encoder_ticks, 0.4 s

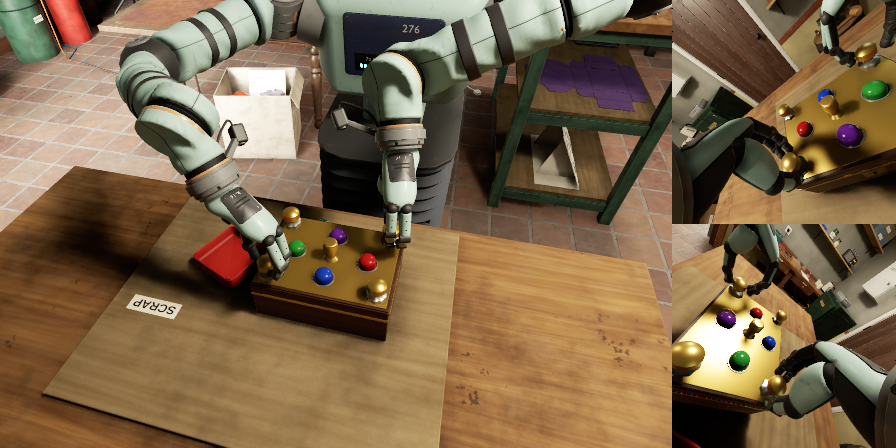R joints 85 46 -56 77 116 -78 3, 606 -78 115, 0 -1 -100, 43 90 -1, 27, tips 12 20 104, 20 59 106, 6 59 105. L joints 125 47 -105 112 102 -88 141, 507 74 114, -1 -1 -100, -94 -35 1, 26, tips 13 -20 104, 19 -58 105, 5 -60 106. Torso joints 211. Base. Camera 947 119 558, -68 -20 -70, -26 97 -2
3019,2570,1415,2923,3370,1157,2085,27,12,20,104,20,59,106,6,59,105,3470,2581,848,3328,3203,1043,3649,26,13,-20,104,19,-58,105,5,-60,106,211,0,0,2048

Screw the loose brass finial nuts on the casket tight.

3096,2387,1474,2516,3714,731,1603,27,12,20,104,20,59,106,6,59,105,3589,2381,691,3113,3609,915,4004,27,13,-20,104,19,-59,105,5,-59,106,210,0,0,2048
